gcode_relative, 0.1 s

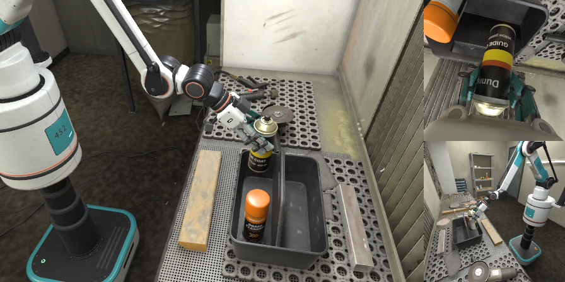R 827 -36 278, 74 1 -67, 2 100 4, 66. Camera 793 -729 866, -13 74 -66, 99 17 0

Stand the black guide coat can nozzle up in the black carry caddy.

G91 G1 X1.1 Y-1.8 Z-0.8 A-0.2 B-0.5 C0.1 S56.2
